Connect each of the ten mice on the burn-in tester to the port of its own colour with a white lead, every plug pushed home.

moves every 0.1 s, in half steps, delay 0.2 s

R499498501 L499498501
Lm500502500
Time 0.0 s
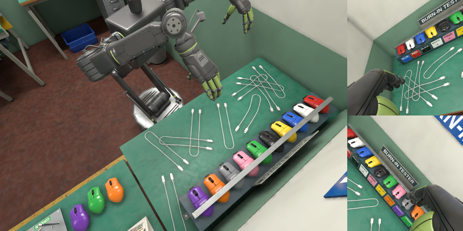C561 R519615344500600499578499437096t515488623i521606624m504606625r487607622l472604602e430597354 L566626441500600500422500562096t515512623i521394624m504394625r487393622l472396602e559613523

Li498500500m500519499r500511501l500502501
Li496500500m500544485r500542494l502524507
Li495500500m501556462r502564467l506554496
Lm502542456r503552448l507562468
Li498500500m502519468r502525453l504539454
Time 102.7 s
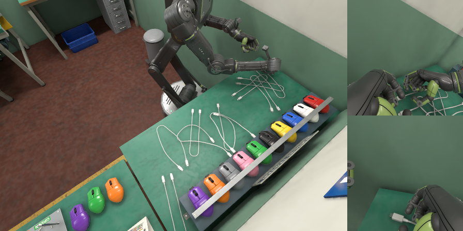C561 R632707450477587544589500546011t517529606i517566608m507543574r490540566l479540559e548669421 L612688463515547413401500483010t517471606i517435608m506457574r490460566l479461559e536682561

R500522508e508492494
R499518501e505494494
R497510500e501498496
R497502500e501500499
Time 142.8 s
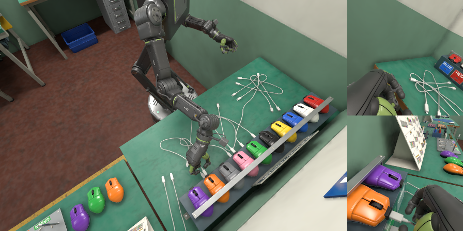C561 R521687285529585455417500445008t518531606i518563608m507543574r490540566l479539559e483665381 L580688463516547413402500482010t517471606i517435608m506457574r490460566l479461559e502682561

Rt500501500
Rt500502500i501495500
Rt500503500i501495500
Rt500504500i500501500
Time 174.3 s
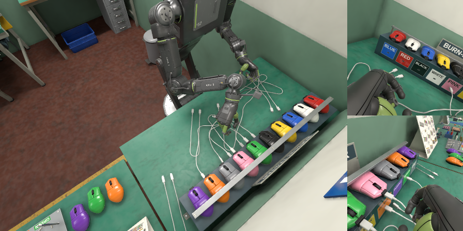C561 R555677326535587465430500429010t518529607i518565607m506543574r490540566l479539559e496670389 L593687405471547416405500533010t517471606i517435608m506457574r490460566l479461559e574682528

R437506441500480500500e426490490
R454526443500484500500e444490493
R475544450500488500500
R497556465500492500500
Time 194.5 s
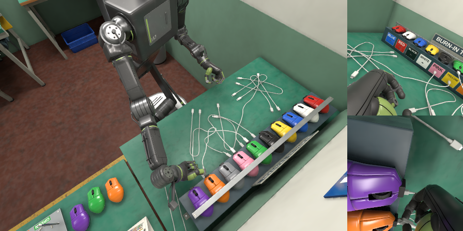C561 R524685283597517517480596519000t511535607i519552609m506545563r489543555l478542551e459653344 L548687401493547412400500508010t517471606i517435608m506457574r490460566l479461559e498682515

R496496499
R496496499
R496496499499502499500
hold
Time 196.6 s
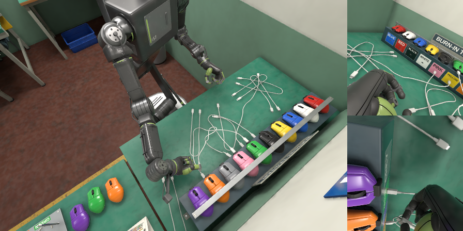C561 R519685289597516517481596518000t515534607i519552609m506545563r490544556l478542551e456662350 L548688401493547412400500508010t517471606i517435608m506457574r490460566l479461559e498682515

R491492510460494542500
R499492504456494544500
R500492503456492544500e490504496
R499492501456492546500
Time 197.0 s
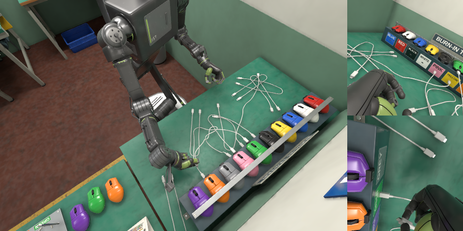C561 R516685292590541513459591496000t515534607i519552609m506545563r490544556l478542551e454667355 L548687401493547412400500508010t517471606i517435608m506457574r490460566l479461559e498682515

R499492501456492546500
R500492503454492545500
R502494504454494545500
R502496504456494544500t501507496i502489492
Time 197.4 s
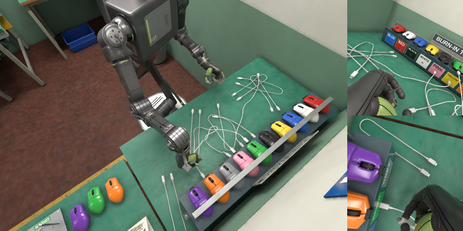C561 R515686292573568501435569469000t515534607i519552609m506545563r490544556l478542551e453667354 L548688401493547412400500508010t517471606i517435608m506457574r490460566l479461559e498683515

R502496504456492544500t501506496i502490493
R502498504460494539500
R500498503468496533500i501491494
R500498503478496521500e500494494
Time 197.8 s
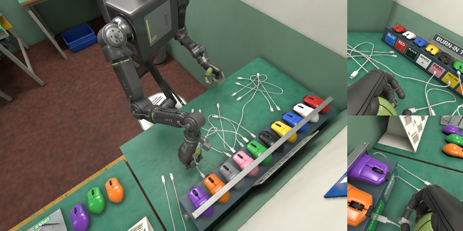C561 R515685291543586473419523446000t515534607i520552609m506545563r490544556l478542551e453667354 L548688401493547412400500508010t517471606i517435608m506457574r490460566l479461559e498683515

hold
R497498500499500501500
hold
hold
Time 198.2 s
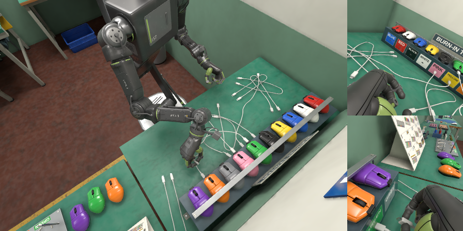C561 R515685291530586459419500441000t514534607i519552609m506545563r490544556l478542551e453666353 L548687401493547412400500508010t517471606i517435608m506457574r490460566l479461559e498682515

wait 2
R499498504
R495498514500506500500
R490498529500512500500
R487498545500516500500
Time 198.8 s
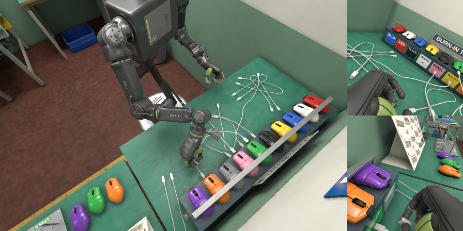C561 R514685291529587460419500442000t514534607i519552609m506545563r490544556l478542551e453666353 L548688401493547412400500508010t517471606i517435608m506457574r490460566l479461559e498682515

R486498555500518500500
R487496550500518500500i502489493e519526544
R489498536500514500500t502508495i503488491e529530561
R493500520t502510495i503487491e519518541
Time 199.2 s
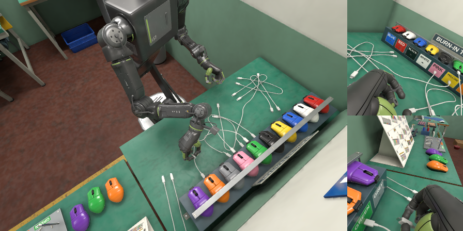C561 R512686299525587457413500451000t514534607i519552609m506545563r490544556l478542551e454669357 L548688401493547412400500508010t517471606i517435608m506457574r490460566l479461559e498682515

R497498506499502501500t501508495i502488492
Rt501506496i502490493
hold
R499498501
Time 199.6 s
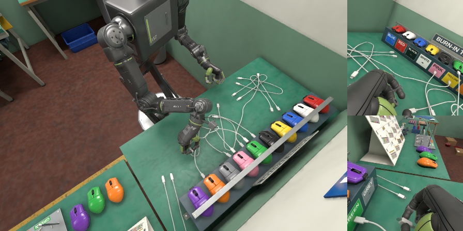C561 R510686304522587455410500457000t514534607i519552609m506545563r490544556l478542551e458673366 L548687401493547412400500508010t517471606i517435608m506457574r490460566l479461559e498683515

Ri501491494 B500502498
B501510490
B504524478
B506538465
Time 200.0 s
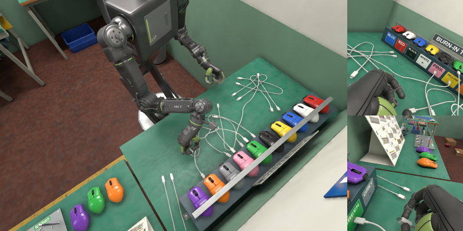C561 R510686304521587455410500457000t514534607i520552609m506545563r490544556l478542551e458673366 L548688401493547412400500508010t517471606i517435608m506457574r490460566l479461559e499683516

B508547456
B509552451
B509553451
B508547456
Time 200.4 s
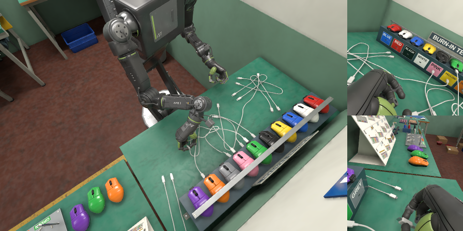C561 R507686309517587453406500466000t514534607i519552609m506545563r490544556l478542551e461673376 L554687402484547413402500518010t517471606i517435608m506457574r490460566l479461559e516682521

B507538464
B505525476
B502511489
hold
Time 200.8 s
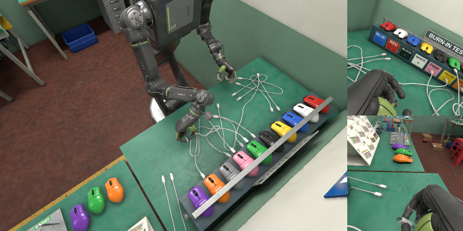C561 R505685318510586451402500479000t514534607i519552609m506545563r490544556l478542551e467673389 L564688404472546416405499531010t517471606i517435608m506457574r490460566l479461559e541683526

hold
hold
hold
hold
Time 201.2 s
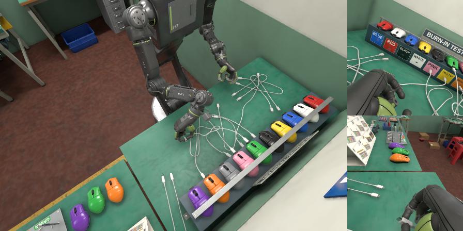C561 R503686318510587451402500481000t514534607i519552609m506545563r490544556l478542551e468673391 L564688403471547417406500533010t517471606i517435608m506457574r490460566l479461559e544683526

hold
hold
hold
hold
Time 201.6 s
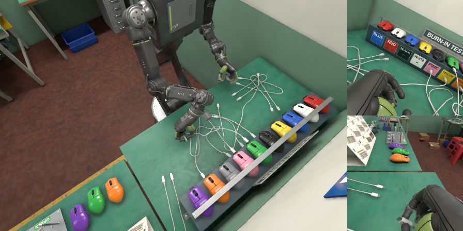C561 R504686318509587451402500481000t514534607i519552609m506545563r490544556l478542551e468673391 L564688403471547416405500533010t517471606i517435608m506457574r490460566l479461559e545683526

R489514488
R482530473
R474546458
R467556449t502506496i502489493
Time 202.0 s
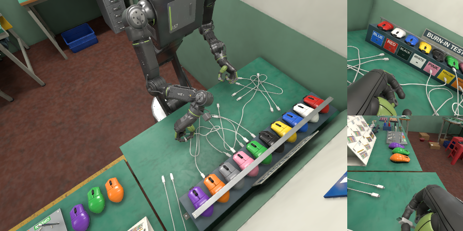C561 R503686318510587451402500481000t514534607i519552609m506545563r490544556l478542551e468673391 L564688403471547416405500533010t517471606i517435608m506457574r490460566l479461559e545682526

R469558454
R475554462499502499500t502508496i502488492
R484548475t502510495i502487491
R491542489500500500500t502511494i502486490
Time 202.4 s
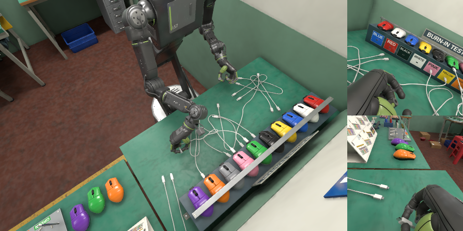C561 R497699307509587451402500481000t515534607i520552609m506545563r490544556l478542551e465673389 L564688403471547417405500533010t517471606i517435608m506457574r490460566l479461559e545683526

R496534499t502512493i503485489
R500526503t502508495i502488492
R500518503t502506496i502491493
R500512503i502490493
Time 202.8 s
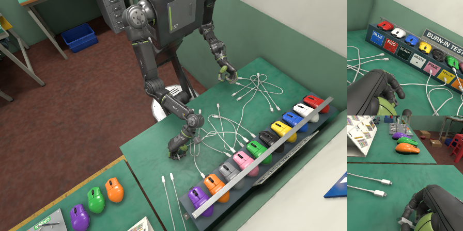C561 R494709303509587451402500481000t514534607i519552609m506545563r490544556l478542551e465673389 L564688403471547416405500533010t517471606i517435608m506457574r490460566l479461559e545682526

Rt501507496
Rt500506496
Rt500507496i502489492
Rt500506497i501490494
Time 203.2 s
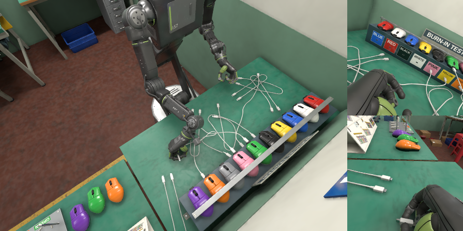C561 R495712303509587451402500481000t515534607i519552609m506545563r490544556l478542551e465673390 L564688403471547416405500533010t517471606i517435608m506457574r490460566l479461559e545683526

Rt500504497i501493495
Rt500501499i500498498
Rt500499500i499501500
Rt500496500i499503500
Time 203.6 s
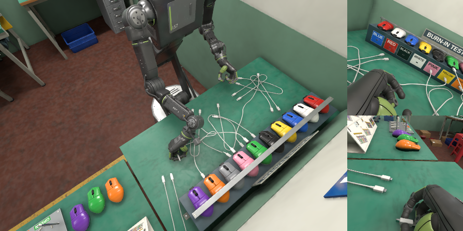C561 R495712303509587451402500481000t515534607i521552609m506545563r490544556l478542551e465673390 L564688403471547416405500533010t517471606i517435608m506457574r490460566l479461559e545683526

Rt500494501i499505500
Rt500490500i498514499m500499505r500498504l500498504
R499498501t502490500i499511499m500498507r500497506l500499503
Rt502492500i499506499m500498507r500499504l501498506
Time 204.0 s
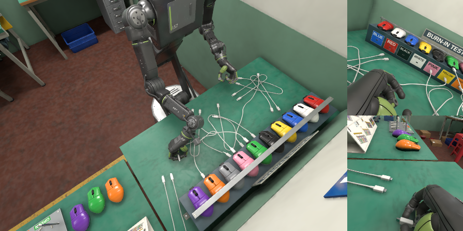C561 R495712303509587451402500481004t515531606i519555609m506545563r490544556l478542551e465673390 L564688403471547416405500533010t517471606i517435608m506457574r490460566l479461559e545683526

Rm500500506r500499506
Rt501504500m500500505l500500503
Rt500507500r500499504l500500502
Rt500507500l500500502
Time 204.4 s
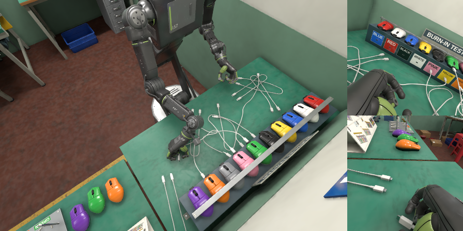C561 R495712303509587451402500481017t517522606i518565608m506543570r490541561l478540555e465673390 L564688403471547416405500533010t517471606i517435608m506457574r490460566l479461559e545683526

Rr500500501l501499502
R499496501t500502500r500500501
R499484501
R502474504500502500500
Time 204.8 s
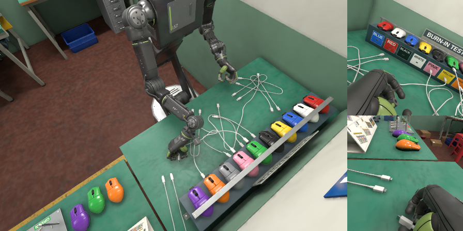C561 R495712303509587451402500481011t517528607i518565608m506543574r490540565l478539559e465673390 L564688403471547416405500533010t517471606i517435608m506457574r490460566l479461559e545682526

R506468514500516500500e515490492
R511470526500530500500
R513480530500534500500
R513492528500530500500
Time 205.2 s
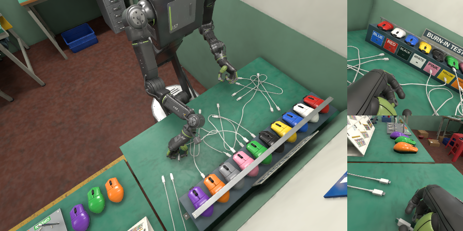C561 R495708304507587451401500486010t517529607i518565608m506543574r490540566l479539559e467672389 L564687403471547416405500533010t517471606i517435608m506457574r490460566l479461559e545682526

R507496517499518501500
R502498507
hold
hold
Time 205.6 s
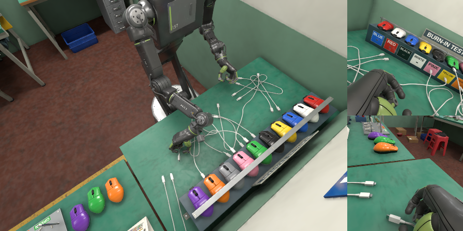C561 R497705309497587450400500506010t517529607i518565608m506543574r490540566l479539559e474669389 L564688403471547416405500533010t517471606i517435608m506457574r490460566l479461559e545682526

hold
hold
R497498500
hold
hold
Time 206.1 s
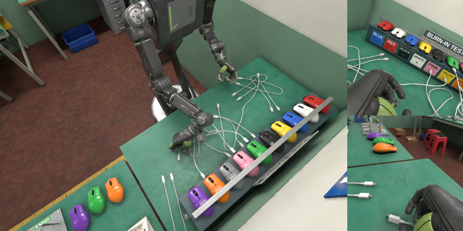C561 R497705310496586450400500507010t517529607i518565608m506543574r490540566l479539559e474669389 L564688403471547416405500533010t517471606i517435608m506457574r490460566l479461559e545682526

hold
R495510490500498500500t500498500i500501500
R492520482501494499500
R492522482501492499500t500499500
R494522486500494500500
